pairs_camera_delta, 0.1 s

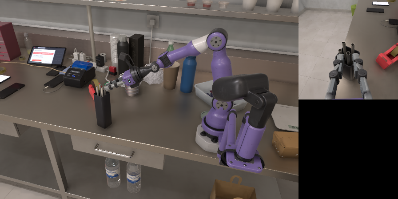R -166 -55 886, -91 35 24, 1 -54 84, 17. Camera 641, 3 -84 -54

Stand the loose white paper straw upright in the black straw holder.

position x=+15 y=-6 z=-4 grip=+33
